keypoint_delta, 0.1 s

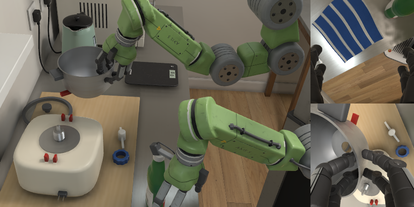R -100 648 958, -32 92 22, 79 39 -47, 0, tips 18 -8 146, 18 6 146, -18 6 146, -18 -7 146. L 89 727 563, -9 100 -2, 56 7 82, 126, tips 18 74 147, 18 -74 147, -18 -74 147, -18 74 147. Base. Camera 925, 3 62 79, 100 -6 0

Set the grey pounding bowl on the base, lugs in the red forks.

R495484476486500470490500480t501528482i500461470m500463471r500540469 L500500500 B500500500
